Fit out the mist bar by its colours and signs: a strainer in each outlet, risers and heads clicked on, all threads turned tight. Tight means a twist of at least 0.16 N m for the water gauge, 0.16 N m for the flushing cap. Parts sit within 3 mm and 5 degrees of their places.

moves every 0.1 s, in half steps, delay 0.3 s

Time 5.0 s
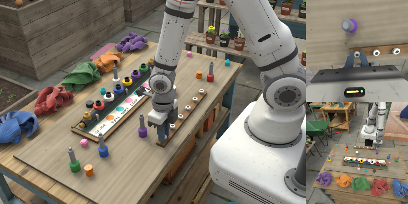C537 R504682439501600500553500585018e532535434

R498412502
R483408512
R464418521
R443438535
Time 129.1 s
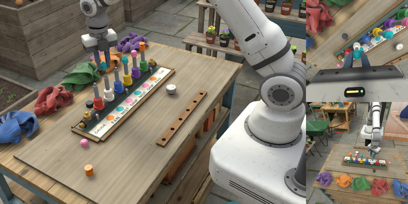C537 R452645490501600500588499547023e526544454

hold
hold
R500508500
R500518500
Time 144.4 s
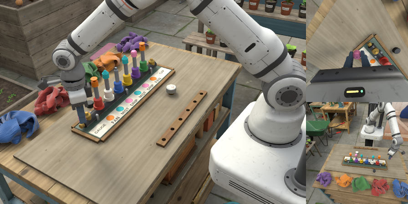C537 R439660443500600500468500595022e515548433

R534452587500536498500
R535462593502534500500
R537472597502534500500
R539482599500534500500
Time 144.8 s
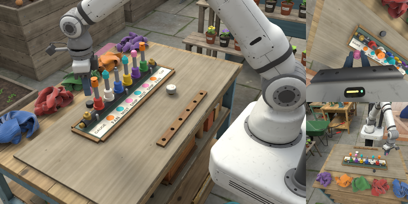C537 R444644458501600499494501600022e524541439

R540490601500532500500
R539498599502530500500
R534516587502526498500
R529534572500522500500
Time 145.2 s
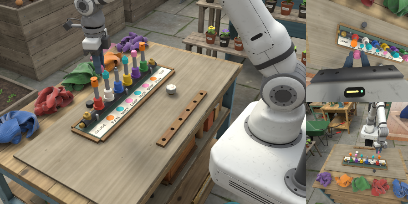C537 R452638479500600499520501598022e530539447

R516546545500516500500
R508544519502510500500
R502526504502506500500
hold
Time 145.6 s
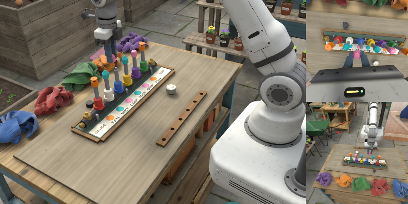C537 R460641498501600499539501592022e531541456

hold
hold
hold
hold
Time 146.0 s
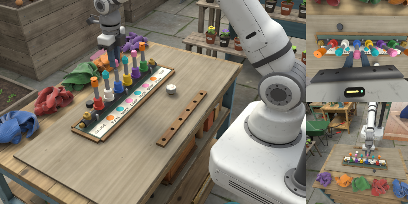C537 R461647501501600500544500590022e530543458

R500508500
R500518500
R500524500
R500526500
R502532500
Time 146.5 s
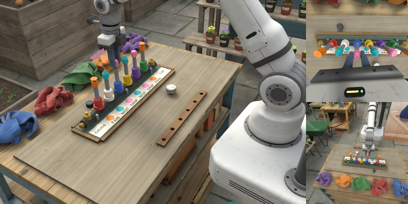C537 R461648501500600500544500590022e530543458

R502536500
R500536500
R502526500
R502512500
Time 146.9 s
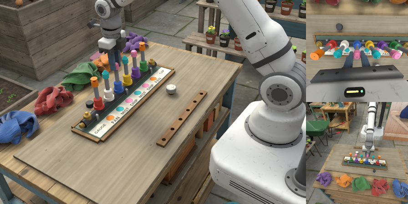C537 R461651501500600500544500590022e529544459

R502498500
R502496498
hold
hold
